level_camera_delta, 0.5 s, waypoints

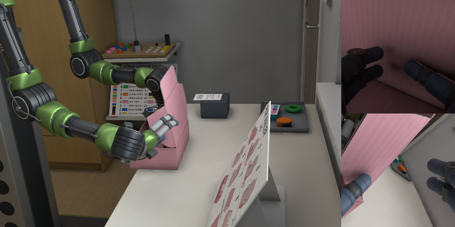R -52 515 1187, 57 1 82, 49 -81 -33, 63, tips 0 -40 146, 12 41 147, -12 40 147. L -55 648 1374, 4 91 -42, 16 41 90, 23, tips 0 15 142, 12 -25 146, -12 -24 146. Base. Camera 1390, -3 36 93, 100 8 0

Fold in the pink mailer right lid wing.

R516502546514509518504t500495500i500500500m500500500 L499511501500500501535t500535507i500500500m500500500 B500500500
